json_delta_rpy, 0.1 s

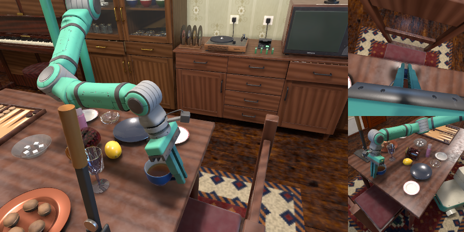R 809 -38 831, 28 20 -94, 59 -81 0, 11. Camera 1208 -327 1364, -70 47 -54, 58 81 -4

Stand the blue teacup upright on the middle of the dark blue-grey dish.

{"arm": {"position": {"x": -1.7, "y": 0.2, "z": 6.3}, "grip": 0.00}}
